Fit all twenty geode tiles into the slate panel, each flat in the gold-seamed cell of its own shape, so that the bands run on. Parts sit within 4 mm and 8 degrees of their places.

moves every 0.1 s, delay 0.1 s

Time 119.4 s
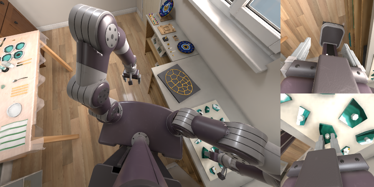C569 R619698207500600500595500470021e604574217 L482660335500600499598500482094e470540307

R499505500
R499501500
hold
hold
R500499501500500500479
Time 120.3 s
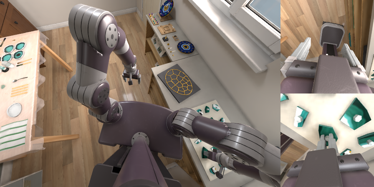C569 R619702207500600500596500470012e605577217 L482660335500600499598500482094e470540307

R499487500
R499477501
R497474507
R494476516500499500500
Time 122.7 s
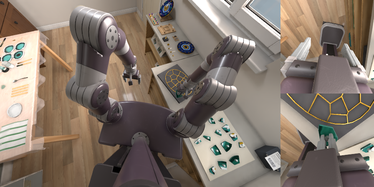C569 R581689326500600499600500494012e576564312 L482661335500600499598500482094e470541306

R479500564501497500500
R479500563501496500500
R480502559501496500500
R482504553501497501500
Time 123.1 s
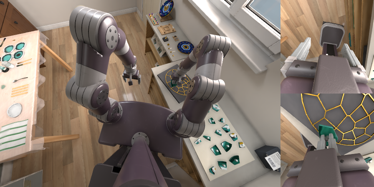C569 R573689352500600499600500499012e566569321 L483661335500600499598500482094e470541305

R487507539501498501500
R492509525
R496511512
R498511503
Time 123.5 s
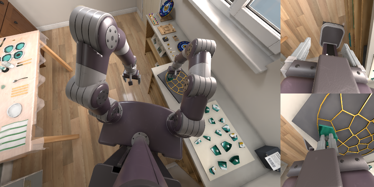C569 R568693367500600499600500501012e562578327 L483661335500600499598500482094e470541305

R499507500
hold
hold
R500499499
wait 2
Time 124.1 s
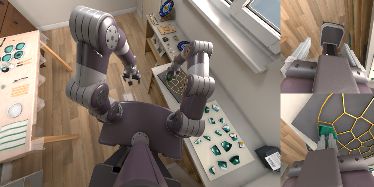C569 R568695367500600500600500501012e561581328 L483661335500600499598500482094e470541305

R499504500
R498509500
R498510499
R499508499
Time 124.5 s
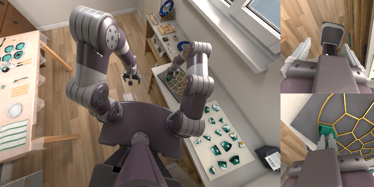C569 R568698367500600500600500501012e561583329 L483661335500600499598500482094e470541305

R500506499
R500504499
R500502499
hold
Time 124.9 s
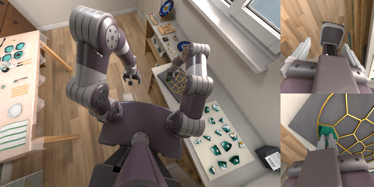C569 R568700367500600500600500501012e561585330 L483661335500600499598500482094e470541306

hold
R500499500
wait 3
R500499499500500500510
R500499499500500500509
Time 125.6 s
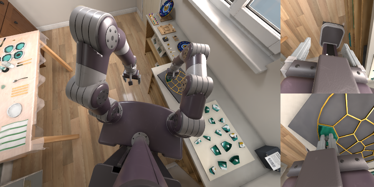C569 R568700367500600500600500501012e561585330 L483661335500600499598500482094e470541306

hold
hold
R499495499
R499486499
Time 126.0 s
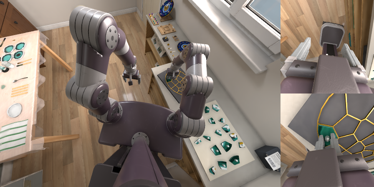C569 R568700367500600500600500501021e561585330 L483661335500600499598500482094e470541305

R501479497
R505480492500499500500
R511486483
R519491471500498500500
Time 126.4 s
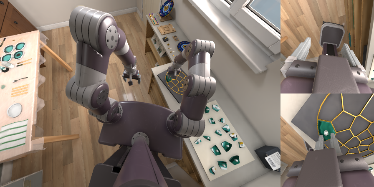C569 R569693365500600500600500502021e562579327 L483661335500600499598500482094e470541305

R526494461
R530496454500498500500
R533498451500498500500
R534499450499497499500
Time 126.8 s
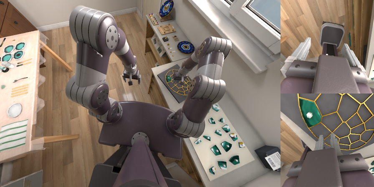C569 R580691349499600501600501505021e569572321 L483661335500600499598500482094e470541305

R534499450499497499500
R533499450
R533500450500498500500
R534499450500497500500
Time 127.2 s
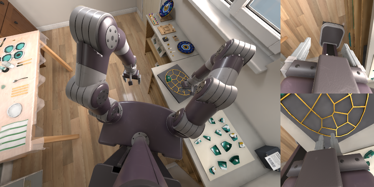C569 R594691328500600501600500508021e582568312 L482661335500600499598500482094e470541306

R534499450
R534499450499498499500
R533500450499498499500
R533499451500497500500
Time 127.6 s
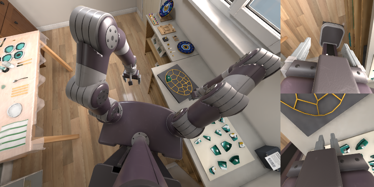C569 R608691308500600500599500512021e595566299 L482661335500600499598500482094e469541306

R533500452500497500500
R532504454
R526509460499498499500
R518512472
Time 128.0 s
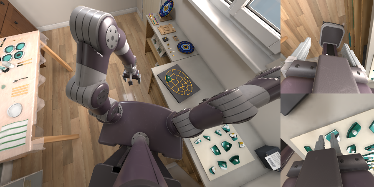C569 R621693289499600501599501515021e606567283 L482661335500600499598500482094e469541306

R511512484
R505507493
hold
hold
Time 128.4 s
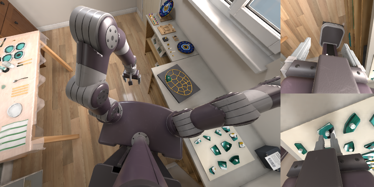C569 R625697283500600500599500516021e611571278 L482661335500600499598500482094e469541306

R499502502
R499505504500499500500
R499508503
R499509501
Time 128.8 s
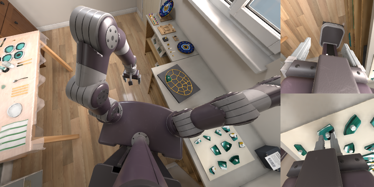C569 R625698284500600500599500517021e612573279 L482661335500600499598500482094e470541306

R499509500
R499508500
R499505499
hold
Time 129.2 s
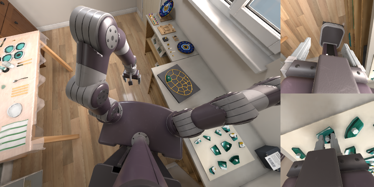C569 R625702284500600500599500517021e613576279 L482661335500600499598500482094e469541306

hold
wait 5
R499498499500500500479
hold
R499499500
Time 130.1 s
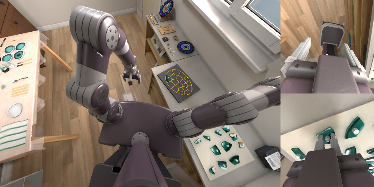C569 R625702284500600500599500517013e613577279 L482661335500600499598500482094e469541306

hold
R499493500
R499482499
R498474503500501500500
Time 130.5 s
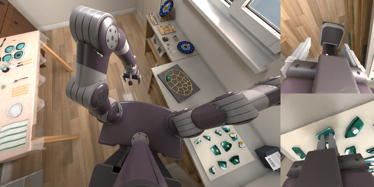C569 R625701284500600500599500517012e613576279 L482661335500600499598500482094e469541306

R495474509500504500500
R491479520500508500500
R487485533500514500500
R483491544500519500500
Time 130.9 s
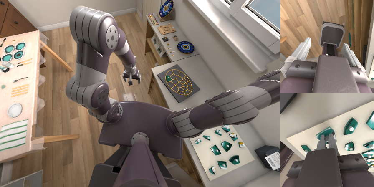C569 R623691290500600500600500508012e608567281 L482661335500600499598500482094e470541306

R480496551500521500500
R479499554501522500500
R479500555501523500500
R478500554501523500500
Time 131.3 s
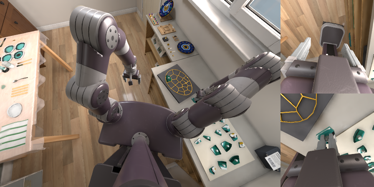C569 R615690311500600499597500478012e599566295 L482661335499600499598500482094e470541306

R478499554501523500500
R478499555501523500500
R479500556501523500500
R479500555501523500500
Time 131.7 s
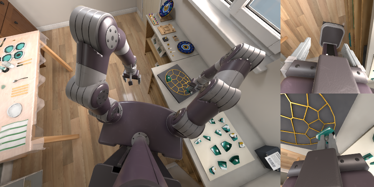C569 R607690334500600499585499447012e590569308 L482661335500600499598500482094e470541306

R478500555501523500500
R479500553501523500500
R481503550501521500500
R485506540501517500500
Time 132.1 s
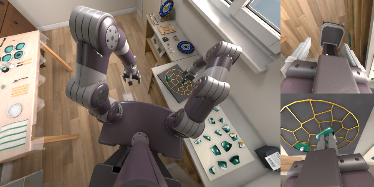C569 R598690356500600499563499422012e581576319 L482661335500600499598500482094e470541305

R489508527501511500500
R494510515501506500500
R497511505
R499509501501501500500
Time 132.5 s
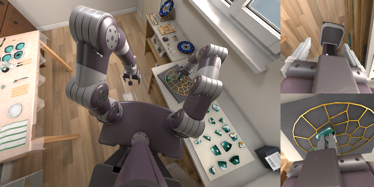C569 R595694367500600499551499414012e577584325 L482661335500600499598500482094e470541305

R500504499
hold
R500499499
hold
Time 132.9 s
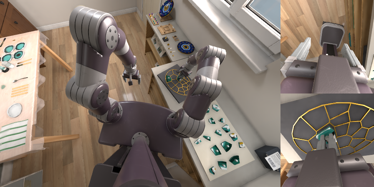C569 R595696367500600500551500414012e577586325 L482661335500600499598500482094e470541305

R500501500
R502505500
R502508499
R501508499
R500506500
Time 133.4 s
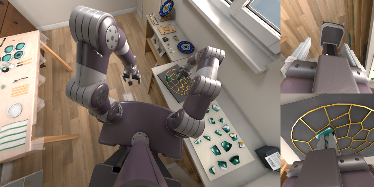C569 R595698367500600500551500414012e578588326 L482661335500600499598500482094e470541305

R499505499
R499503500
hold
hold
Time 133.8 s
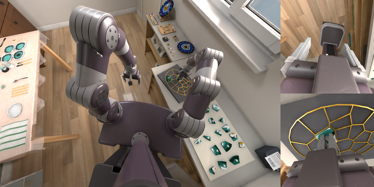C569 R595700367500600500551500414012e578590326 L483661335500600499598500482094e470541306

R500499499
hold
hold
hold
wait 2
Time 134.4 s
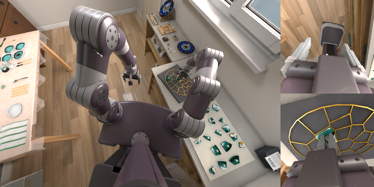C569 R595700367500600500551500414012e578590326 L482661335500600499598500482094e470541305

hold
hold
R500499499500500500510
R500499499500500500509
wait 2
R499496499
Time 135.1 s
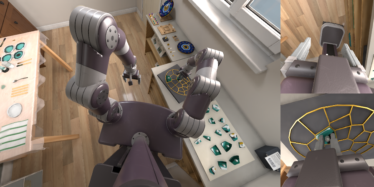C569 R596700367500600500551500414021e578590326 L482661335500600499598500482094e470541305

R499488500
R499480499
R499479492
R499483482500499500500
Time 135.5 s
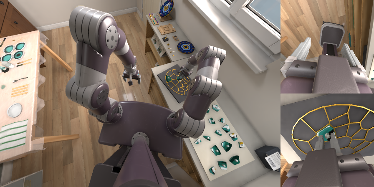C569 R595695367500600500551500414021e578586325 L482661335500600499598500482094e470541305

R500489468
R501493455499499500500
R501496445499498500500
R501497440
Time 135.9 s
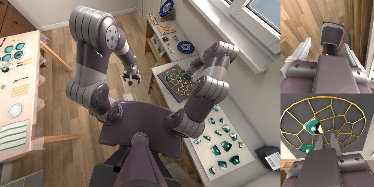C569 R596691352500600500552500415021e579576320 L482661335500600499598500482094e470541305

R501498438500498500500
R501499438
R500499438499498501500
R500499438
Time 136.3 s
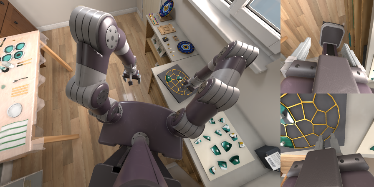C569 R596691327500600501555501416021e584568310 L482661335500600499598500482094e470541306

R501499438499498500500
R500500438
R500500438500498500500e525497470 Le500500499
R500499439e527499464
